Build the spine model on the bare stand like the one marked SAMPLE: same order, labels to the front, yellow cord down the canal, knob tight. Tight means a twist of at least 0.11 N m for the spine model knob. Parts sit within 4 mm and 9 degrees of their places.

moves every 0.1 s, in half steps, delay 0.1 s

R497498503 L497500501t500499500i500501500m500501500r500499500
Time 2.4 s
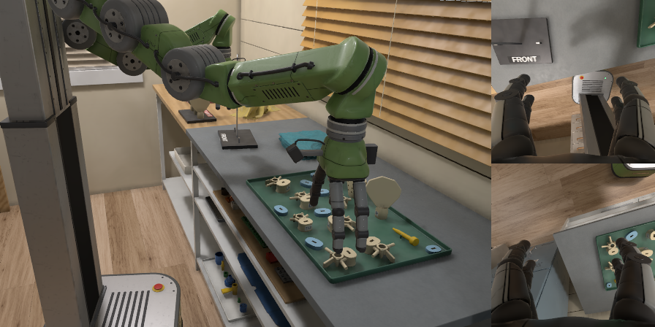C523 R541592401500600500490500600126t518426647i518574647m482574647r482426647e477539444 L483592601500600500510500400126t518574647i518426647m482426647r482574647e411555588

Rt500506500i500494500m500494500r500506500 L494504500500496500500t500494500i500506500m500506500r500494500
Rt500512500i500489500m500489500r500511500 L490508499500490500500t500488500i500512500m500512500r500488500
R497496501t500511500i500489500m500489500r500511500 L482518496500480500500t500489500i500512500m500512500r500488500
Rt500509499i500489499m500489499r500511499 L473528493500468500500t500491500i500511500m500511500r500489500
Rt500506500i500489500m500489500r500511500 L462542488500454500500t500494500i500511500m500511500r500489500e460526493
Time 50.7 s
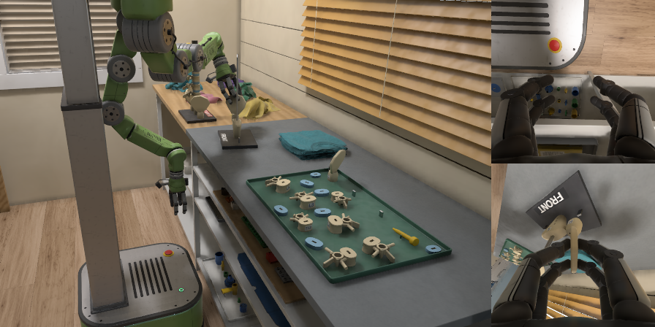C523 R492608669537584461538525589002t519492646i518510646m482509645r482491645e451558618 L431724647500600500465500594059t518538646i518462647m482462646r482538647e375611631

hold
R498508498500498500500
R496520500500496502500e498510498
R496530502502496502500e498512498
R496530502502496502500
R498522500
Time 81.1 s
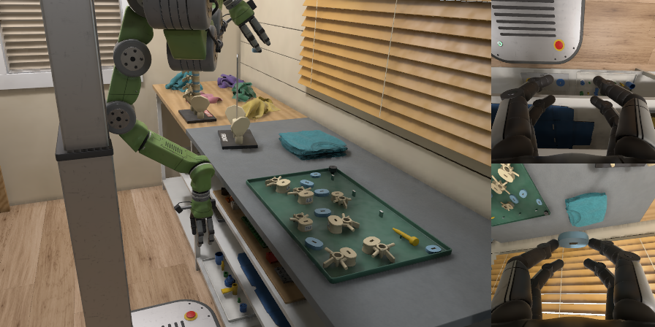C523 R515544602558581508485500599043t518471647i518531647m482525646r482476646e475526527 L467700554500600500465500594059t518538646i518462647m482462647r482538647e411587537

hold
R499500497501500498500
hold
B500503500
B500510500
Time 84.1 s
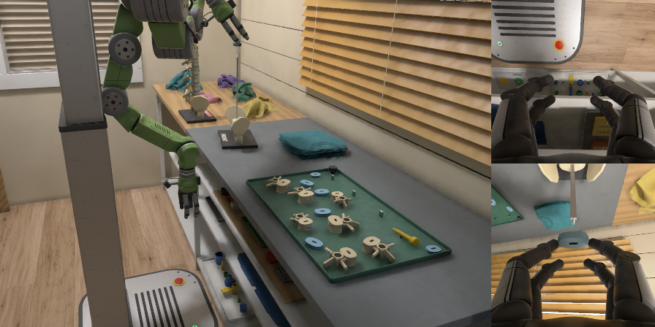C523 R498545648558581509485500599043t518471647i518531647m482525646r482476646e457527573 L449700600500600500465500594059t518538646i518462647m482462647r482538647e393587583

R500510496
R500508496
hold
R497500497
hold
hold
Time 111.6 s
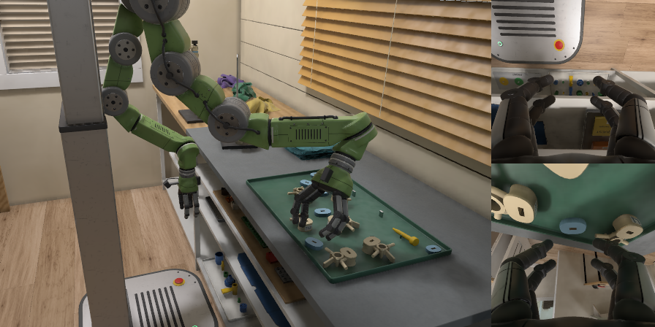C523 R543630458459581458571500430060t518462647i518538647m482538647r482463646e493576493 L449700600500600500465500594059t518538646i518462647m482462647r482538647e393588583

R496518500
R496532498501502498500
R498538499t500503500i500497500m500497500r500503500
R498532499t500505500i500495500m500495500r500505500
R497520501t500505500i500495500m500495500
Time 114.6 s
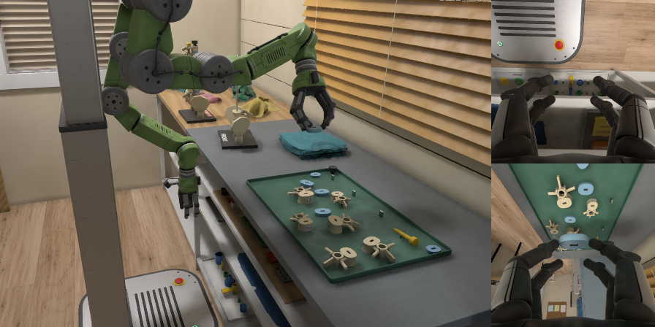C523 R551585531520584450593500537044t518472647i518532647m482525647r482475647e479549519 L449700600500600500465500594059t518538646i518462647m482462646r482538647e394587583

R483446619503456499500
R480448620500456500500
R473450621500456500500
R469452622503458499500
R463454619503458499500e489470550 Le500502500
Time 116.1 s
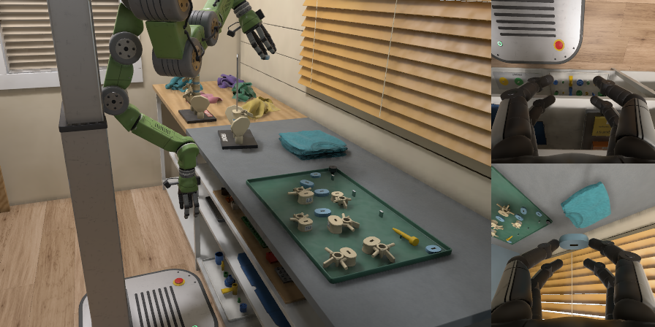C523 R518551625557582493513500599044t518472647i518532647m482525647r482475647e466526560 L449700600500600500465500594059t518538646i518462647m482462646r482538647e394587583

R451480557503480499500e478484530
R458486547503484499500e481488524
R462488538503486499500e481494522
R462486536503486499500
R462486536501486498500
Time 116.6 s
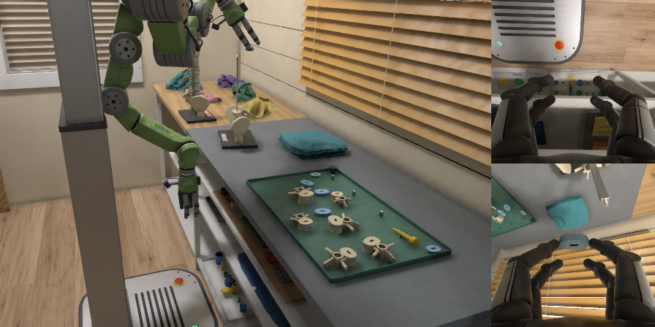C523 R506547639558582502497500600044t518472647i518532647m482525647r482475647e461523567 L449700600500600500465500594059t518538646i518462647m482462646r482538647e393587583

R463488534501488498500
R467492531502488501500
R474496524502490501500
R483502514
R491508507500496500500
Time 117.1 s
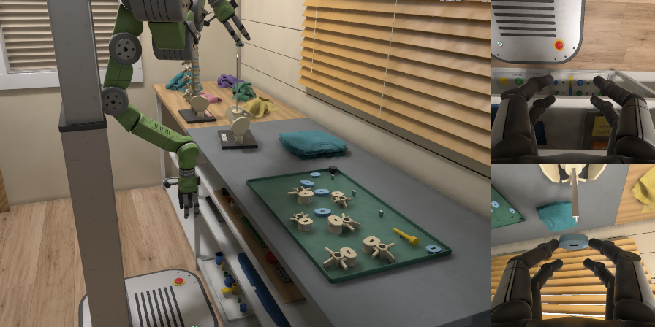C523 R498545648558581508487500599044t518472647i518532647m482525647r482475647e458520571 L449700600500600500465500594059t518538646i518462647m482462647r482538647e393587583

R495508502
R497508497
R497506497
R499502497
hold
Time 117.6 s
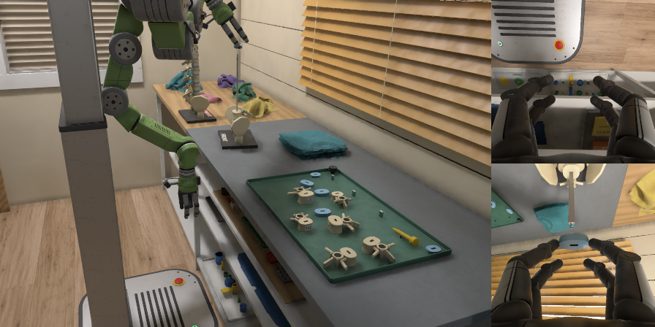C523 R497547649558581508486500599044t518472647i518532647m482525647r482475647e457522571 L449700600500600500465500594059t518538646i518462647m482462646r482538647e393587583

hold
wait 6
R499498493
hold
hold
hold
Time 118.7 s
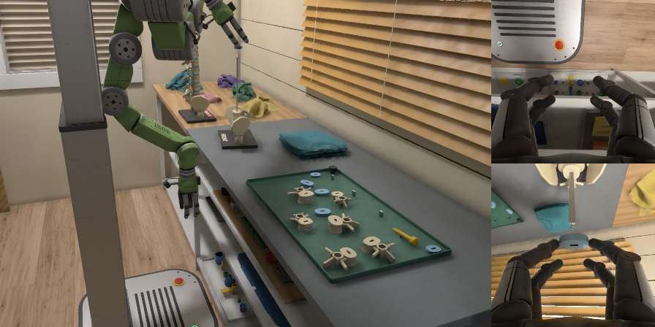C523 R497547648558581508486500599044t518472647i518532647m482525647r482475647e457522570 L449700600500600500465500594059t518538646i518462647m482462646r482538647e393587583

R498508495501500498500
R497518492503498497500
R494522493
R496522494501498498500
R498518495
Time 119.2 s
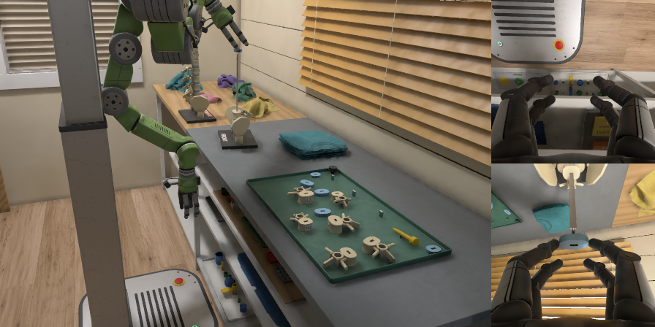C523 R497551648559580510484499599044t518472647i518532647m482525647r482475647e457527569 L449700600500600500465500594059t518538646i518462647m482462647r482538647e393587583

R499512497
hold
hold
hold
hold
hold
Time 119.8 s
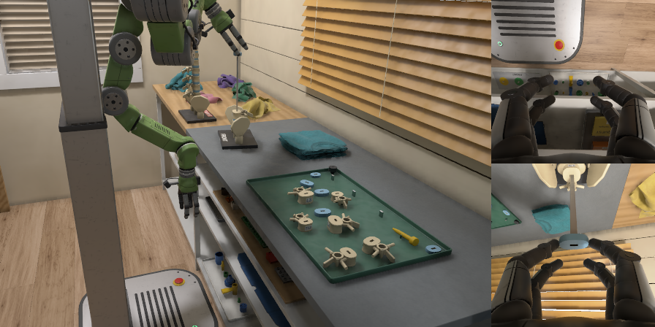C523 R497553648559580510484499599044t518472647i518532647m482525647r482475647e457528568 L449700600500600500465500594059t518538646i518462647m482462646r482538647e393587583

R499504497
R499514497
R499534497
R499552497
R499572497
R499582497e499544488
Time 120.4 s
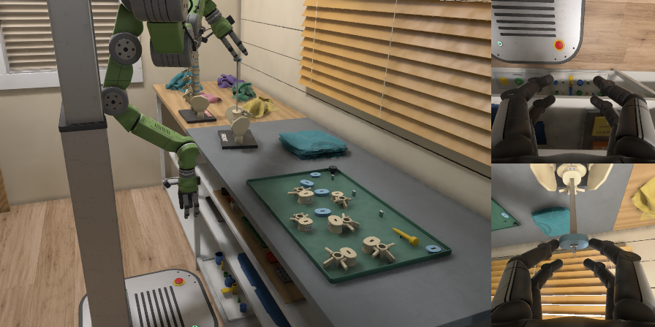C523 R497562648559580510484499599044t518472647i518532647m482525647r482475647e457535567 L449700600500600500465500594059t518538646i518462647m482462646r482538647e393587583

R499588497e499542487
R499588497
R499590497
R499588497
R499590497
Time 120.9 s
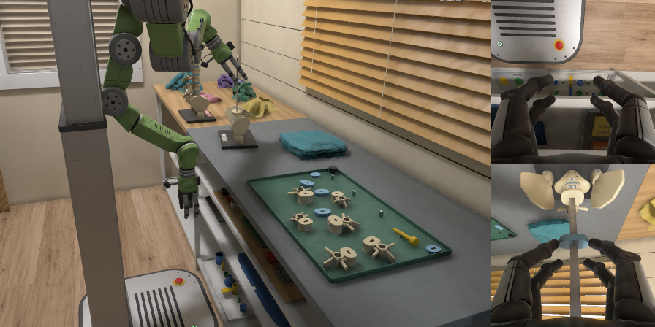C523 R497586648559580510484500599044t518472647i518532647m482525647r482475647e456546565 L449700600500600500465500594059t518538646i518462647m482462647r482538647e393588583

R499588497
R499576497
R499562497
R499540497
R499520497
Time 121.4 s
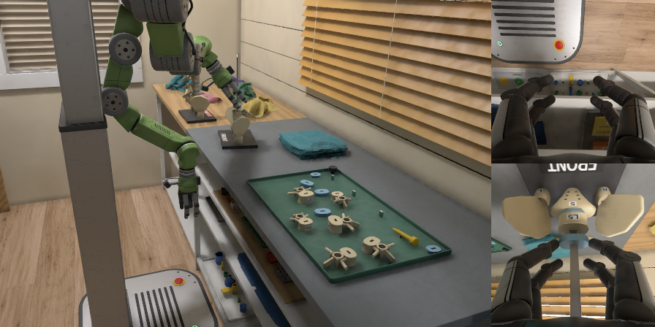C523 R497606648559580510484500599044t518472647i518532647m482525647r482475647e456552565 L449700600500600500465500594059t518538646i518462647m482462646r482538647e393588583

R499506497t500501500i500499500
Rt500499500i500501500
R499500497t500498500i500502500m500502500r500498500
Rt500498500i500502500m500503500r500497500
Rt500497500i500503500m500504500r500496500
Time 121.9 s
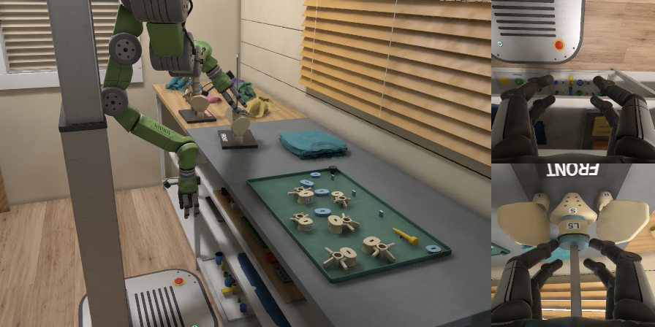C523 R497608648559580510484499599047t518470647i518533647m482527647r482473647e456553565 L449700600500600500465500594059t518538646i518462647m482462646r482538647e393588583

Rt500494500i500507500m500510500r500491500
Ri500505500
Ri500502500
Ri500498500
hold
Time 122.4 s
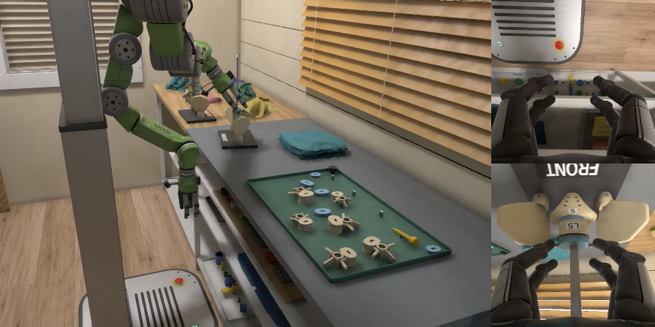C523 R497608648559580510484499599056t518464647i518537647m482535647r482465647e456553565 L449700600500600500465500594059t518538646i518462647m482462647r482538647e393588583

hold
R489492495
R475486493
R452474490
R434466486
R418456484
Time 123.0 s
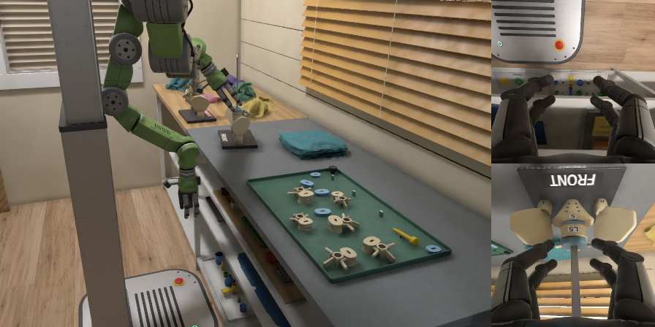C523 R488603647559580511484499599056t518464647i518536647m482536647r482465647e452554563 L449700600500600500465500594059t518538646i518462647m482462647r482538647e393588583

R410452480t500497500i500502500m500503500r500497500e458484491 Le500498500
R424456473t500496500i500503500m500504500r500496500
R448464464497502501500t500497500m500503500
R492476448494502504500
R532486436491504505500
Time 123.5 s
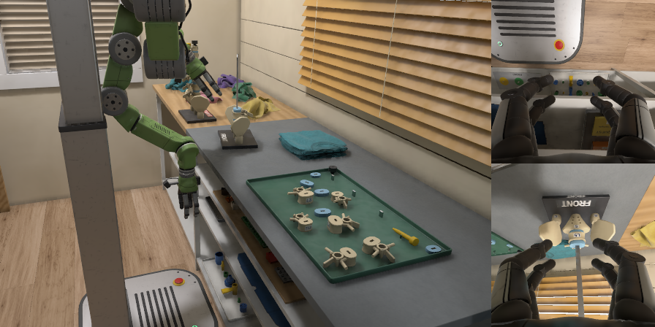C523 R473593639558581510484500599061t518461647i518538647m482539647r482461647e446553556 L449700600500600500465500594059t518538646i518462647m482462646r482538647e393587583

R567498420491504505500
R589506410491504507500
R596510405488504508500
R593510403488504508500e538514438 Le500500500
R588512399488504508500e532514436
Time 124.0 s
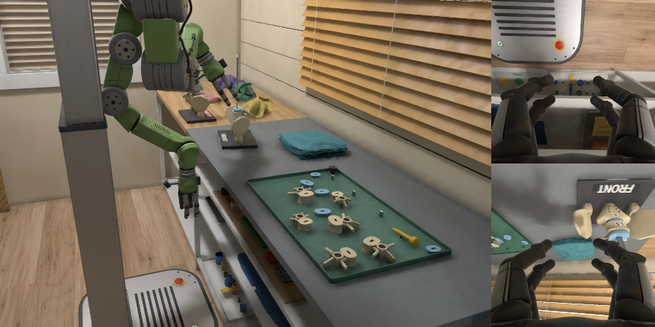C523 R494595616552585502486506599062t518461647i518539647m482539647r482461647e456560540 L449700600500600500465500594059t518538646i518462647m482462647r482538647e393587583

R585514395490504509500e529516434
R581518394492504509500e525516432
R578520390492504509500e520512434 Le502500501
R575522389491504511500
R574524386493504512500
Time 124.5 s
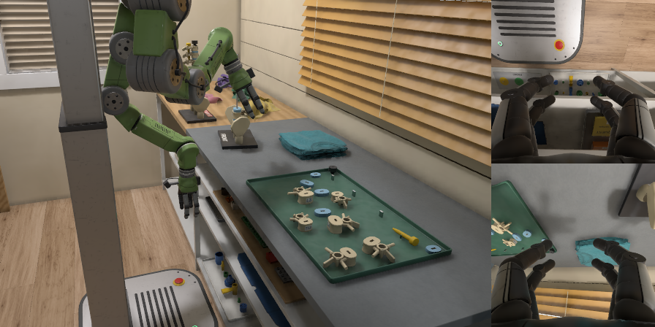C523 R516600585543590494487512598062t518461647i518539647m482539647r482461647e462564522 L449700600500600500465500594059t518538646i518462647m482462647r482538647e394587583

R569528386494504513500
R567530385495502511500
R564532384495502511500
R561534385498502510500
R559536386500502511500e491506461 Le500502500
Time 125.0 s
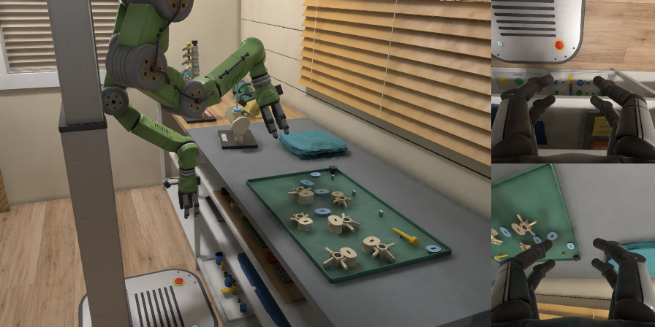C523 R532608558533594492487513598062t518461647i518539647m482539647r482461647e462568508 L449700600500600500465500594059t518538646i518462647m482462646r482538647e394587583

R557538385502502510500
R556538382503502508500
R554536382507502505500
R549536382505502502500
R546536380506502501500
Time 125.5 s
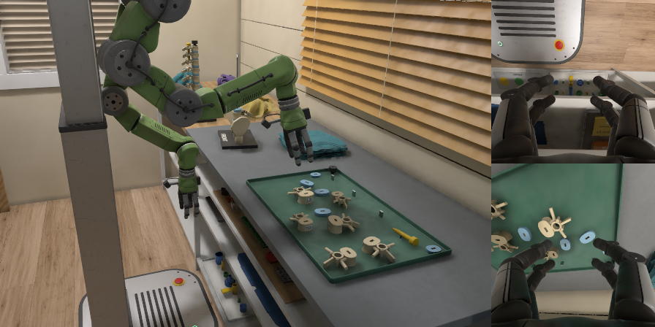C523 R547618528526597496487507599062t518461647i518539647m482539647r482461647e460571501 L449700600500600500465500594059t518538646i518462647m482462647r482538647e394587583

R541532381506502501500
R534530382505502498500
R526526385504502495500
R519522392505502493500e500504489
R512514407e500500491
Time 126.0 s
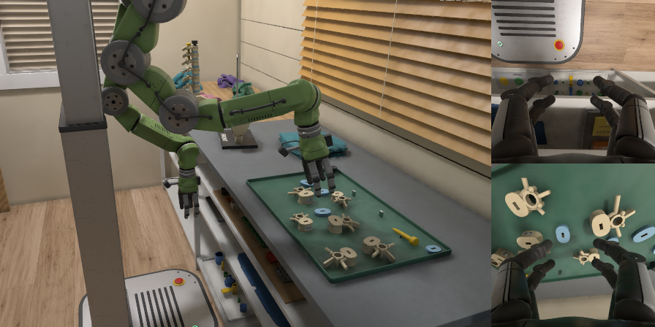C523 R555625498527596502489501599062t518461647i518539647m482539647r482461647e462573498 L449700600500600500465500594059t518538646i518462647m482462646r482538647e394587583

R504512421501500494500e500502491
R500510435501502494500e496504494
R498510445500502496500
R499510458500502496500
R498514469
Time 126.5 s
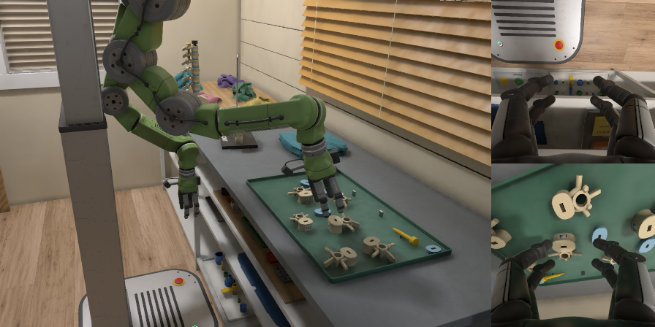C523 R556629481531595504489500599062t518461647i518539647m482539647r482461647e462574496 L449700600500600500465500594059t518538646i518462647m482462647r482538647e394587583

R498512480
R499510488
hold
hold
hold
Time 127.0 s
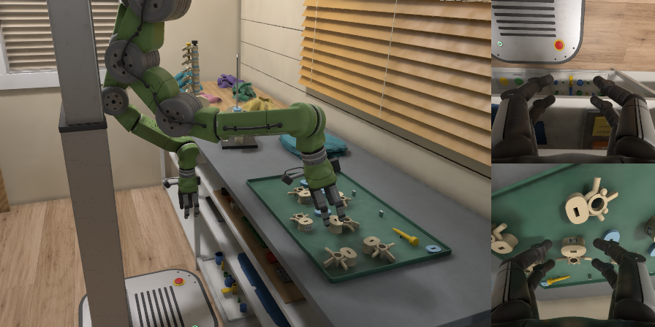C523 R556631478532595503490500599062t518461647i518539647m482539647r482461647e462574496 L449700600500600500465500594059t518538646i518462647m482462646r482538647e394587583

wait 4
R498500504
hold
hold
R500498500
hold
R500500500
R500508500501500498500
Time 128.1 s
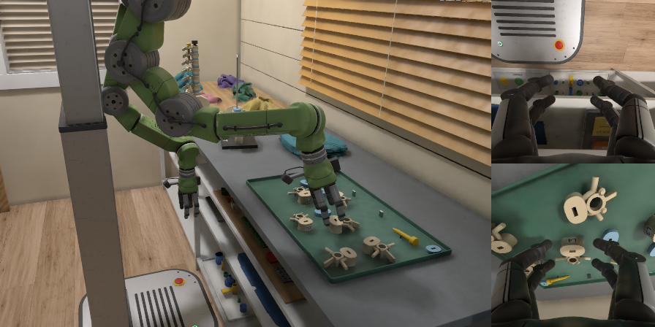C523 R556631479532595503490500599062t518461647i518539647m482539647r482461647e462574496 L449700600500600500465500594059t518538646i518462647m482462647r482538647e394587583

R498520499
R499532497
R499538497500498500500t500503500i500497500m500497500r500503500
R498530499t500509500i500492500m500492500r500508500
R498518499t500504499i500495499m500495499r500505499
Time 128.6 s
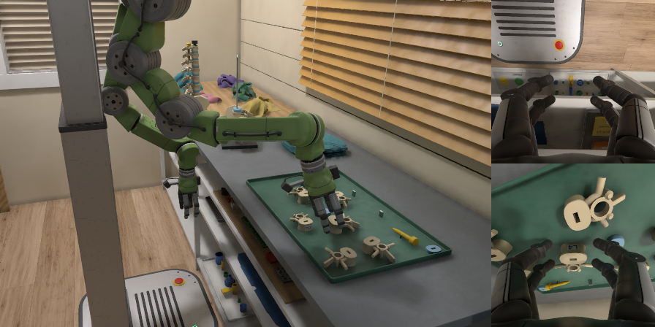C523 R556638478532595504489500599056t518464647i518536647m482536647r482463647e462576496 L449700600500600500465500594059t518538646i518462647m482462646r482538647e394587583

R499508502t500514497i500479496m500479496r500521496
R499502502t500503500i500497500m500497500r500503500
Rt500502500i500497500m500496500r500504500
Rt500510498i500486496m500479495r500521495
Rt500521493i500470488m500465487r500536487
